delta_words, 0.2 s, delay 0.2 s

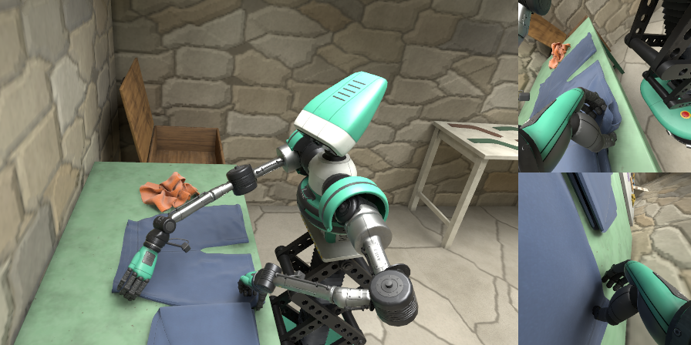R -300 934 898, -53 84 -10, 13 -4 -99, 47, tips 14 16 124, 21 81 125, 4 76 125, -12 76 122, -28 77 109. L 93 934 894, -2 100 0, 27 1 -96, 45, tips 15 -18 124, 21 -78 125, 4 -77 125, -12 -76 122, -28 -79 109. Base. Camera 1750, 5 47 88, 99 -11 0

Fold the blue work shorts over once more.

R left 1 down 3 away 1 tipaway 0 close 22t501505500i501494500m500492500r500491500l500491500 L down 3 near 2 tipaway 0 close 11t500494500i500506500m500506500r500509500l500507500 B500500500
